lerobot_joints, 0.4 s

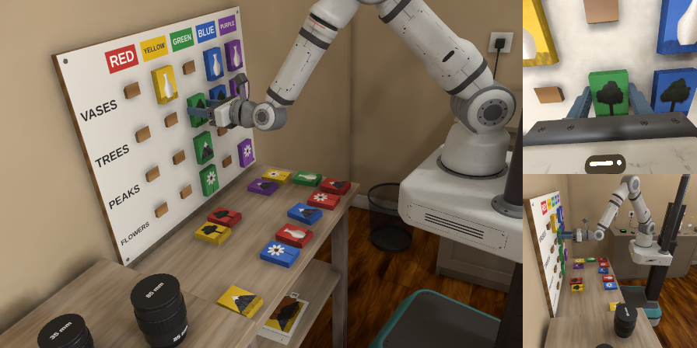R joints -39 37 110 33 -62 -17, 669 361 1079, 98 18 0, 18 -98 0, 55. Torso joints 500. Camera -200 1028 1436, 62 -63 -47, -74 -66 -9
{"j1.pos": -39.4, "j2.pos": 36.9, "j3.pos": 110.0, "j4.pos": 33.1, "j5.pos": -61.7, "j6.pos": -17.4, "grip.pos": 50, "t1.pos": 500.5}

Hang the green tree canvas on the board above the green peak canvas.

{"j1.pos": -39.3, "j2.pos": 37.7, "j3.pos": 109.9, "j4.pos": 32.7, "j5.pos": -62.2, "j6.pos": -16.9, "grip.pos": 66, "t1.pos": 500.5}
